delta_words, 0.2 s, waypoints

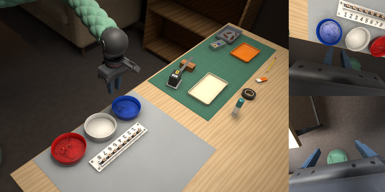R -503 667 183, 0 100 0, -60 0 -80, 110. L -52 683 693, 0 100 0, -66 0 -75, 25. Camera 819, 7 71 70, 100 -9 0

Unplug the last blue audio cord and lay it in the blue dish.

R right 0 tipaway 0 L left 34 up 28 near 20 tipaway 0
